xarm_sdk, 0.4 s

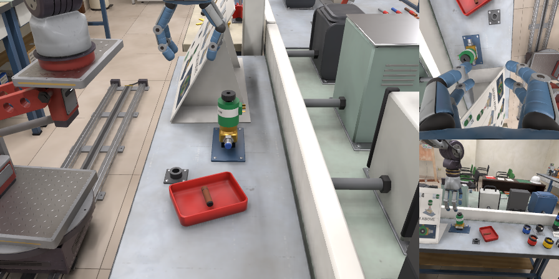R 735 -325 211, 1 0 -100, -100 -2 -1, 60, tips 18 -38 146, 18 38 146, -18 38 147, -18 -38 146. Base. Camera 866 -1019 463, -12 83 -54, 99 13 -2
arm.set_servo_cartesian([734.7, -324.8, 211.1, -179.6, -0.3, -88.9])
arm.set_gripper_position(402)
arm.move_thumb(18.2, -38.0, 146.3)
arm.move_index(18.4, 37.6, 146.4)
arm.move_middle(-18.4, 38.0, 146.7)
arm.move_ring(-18.4, -37.6, 146.3)
base.move(0.0, 0.0, 0.0)

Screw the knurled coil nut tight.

finish()
